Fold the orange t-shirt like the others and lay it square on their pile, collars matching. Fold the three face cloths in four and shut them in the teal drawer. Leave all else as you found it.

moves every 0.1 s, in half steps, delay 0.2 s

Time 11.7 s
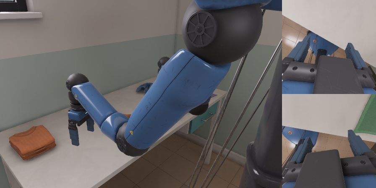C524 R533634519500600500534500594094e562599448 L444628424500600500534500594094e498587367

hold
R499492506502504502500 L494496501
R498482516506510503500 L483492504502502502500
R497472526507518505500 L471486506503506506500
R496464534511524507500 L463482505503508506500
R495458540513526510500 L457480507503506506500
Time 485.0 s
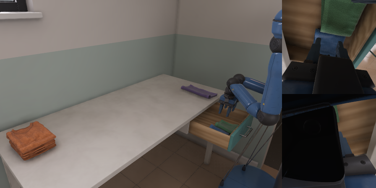C524 R662671582493600506425491565042e744631569 L644671562493600506575509434042e666631482

R458454543504502502500 L456454543503502504500
R452460548502502500500 L449460550
R443466555 L440466557500502502500
R438470561502502500500 L436470561500504502500
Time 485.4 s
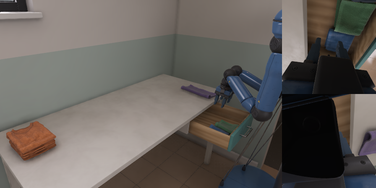C524 R654659591489599509427485566042e735632570 L636660571490599510574514434042e663632492

R438476561502504502500 L436476563
R438482561 L436482565502502500500
R440490559500502500500 L440490563500502500500
R442496557498502498500 L442496559498502498500
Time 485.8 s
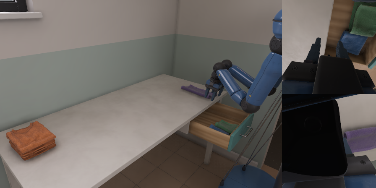C524 R640654605488599510428485568042e718630576 L622654585489599510572514432042e656629510

R444500558497502496500 L442500557496502498500
R444502558495502495500 L442502559497502496500
R442504557495502495500 L442504559497502496500
R442506557497502496500 L442506559497502496500
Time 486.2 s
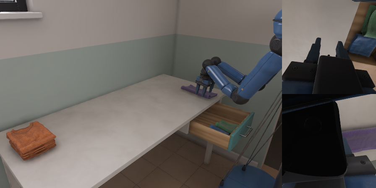C524 R628653618491599508429488569042e703625583 L609653599491599507571511431042e647623525

R444508558497502496500 L442510559497502496500
R447510556497502496500 L444512558497502496500
R456510545496502498500 L456512545497502496500
R470510531498502498500 L472508531
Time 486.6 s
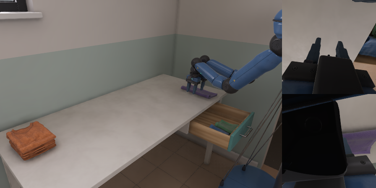C524 R615655631496600504429494570042e689615593 L596655612496600504571506429042e637612539

R486504514 L488504515
R498498502 L498500504
L500498498500500500500
hold
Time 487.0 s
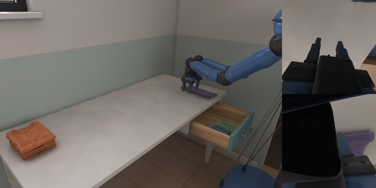C524 R609657637498600502430497571042e681608599 L590657618498600502570503429042e631603547

hold
B500499500
B500492499
B501478496
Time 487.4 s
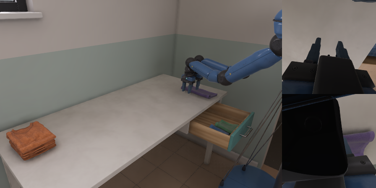C524 R610656637497600503430496571042e681608599 L590657618498600502570503429042e631602547

B501464494
B501453492
B501449491
B501451492
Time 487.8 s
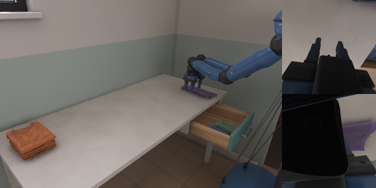C524 R618656646498600503431496572042e688608605 L598657627498600503569503428042e637602555

B501460494
B500472495
B500488498
hold
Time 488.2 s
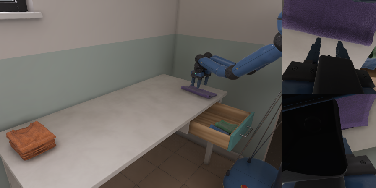C524 R636657666497600502433496574042e704608623 L616657648497600502568503426042e652602573

hold
hold
L502500502
hold
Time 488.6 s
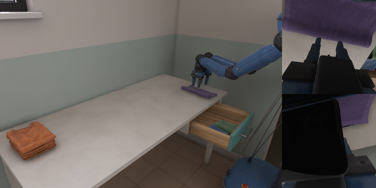C524 R635656665497600503433496574042e706608625 L615657647498600503568503426042e654602575

hold
hold
hold
hold
